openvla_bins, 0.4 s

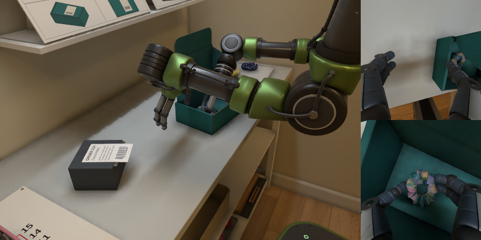R 86 -27 992, -33 78 54, 17 -51 84, 53, tips 0 -35 139, 12 33 139, -12 36 140. L -17 -25 857, -3 65 76, 63 -58 52, 105, tips 0 62 145, 12 -60 147, -12 -60 147. Base. Camera 1289, -4 -86 -51

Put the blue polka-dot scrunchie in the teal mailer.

128 124 126 128 128 128 150 128 119 132 128 137 132 128 135 131 128 128 128 128 128 128 213 128 128 128 128 128 128 128 128 128 128 128 128
